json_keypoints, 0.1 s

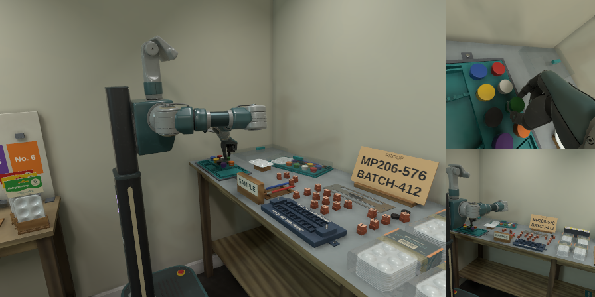R 457 144 52, 0 0 -100, 76 64 0, 17, tips 15 25 125, 15 69 125, 6 45 66, -10 42 59, -22 41 54. Base. Camera -199 -1186 488, 42 87 -25, 90 -44 -4
{"arm": {"points": [456.8, 144.7, 172.4, 443.3, 132.6, 52.4, 471.2, 156.2, 52.5], "thumb": [15.3, 25.0, 124.9], "index": [15.3, 68.7, 125.4], "middle": [6.4, 44.5, 66.2], "ring": [-9.9, 41.8, 59.1], "little": [-21.7, 40.7, 53.9]}, "base": [0.0, 0.0, 0.000]}

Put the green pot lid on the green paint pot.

{"arm": {"points": [455.8, 143.8, 161.2, 448.0, 136.6, 41.2, 464.5, 150.5, 41.2], "thumb": [15.2, 31.3, 123.6], "index": [16.0, 61.9, 124.1], "middle": [6.4, 44.0, 66.6], "ring": [-9.9, 42.0, 59.1], "little": [-21.0, 39.8, 54.7]}}
